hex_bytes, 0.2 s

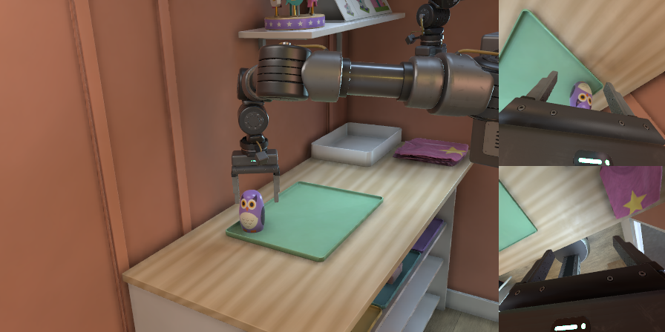R 552 310 1564, 0 100 0, 73 0 68, 110. L -7 494 1147, 0 100 0, -100 0 4, 87. Camera 633, -2 34 94, 100 5 0

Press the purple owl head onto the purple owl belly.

7FF8018008008008010009197C9807800800801356
